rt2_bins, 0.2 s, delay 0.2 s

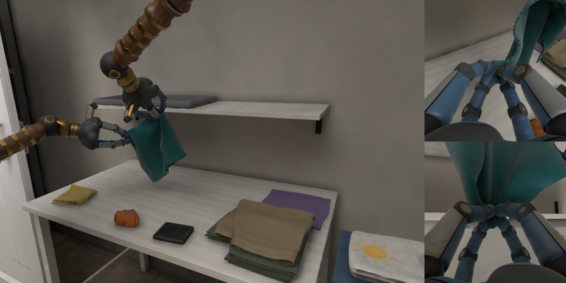R 708 -128 381, 76 12 -64, 34 76 55, 6, tips 0 -11 177, 10 0 178, -1 14 177, -20 0 178. L 690 26 270, 72 -63 -29, -25 -62 74, 2, tips 0 10 180, 14 -2 181, 2 -11 180, -11 3 182. Base. Camera -153 -836 545, 85 46 -25, 47 -88 -3

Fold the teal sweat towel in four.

0 130 124 122 127 126 146 255 128 128 128 128 128 128 128 128 128 128 128 128 127 131 137 130 133 125 255 128 128 128 128 128 128 128 128 128 128 128 128 128 128 128
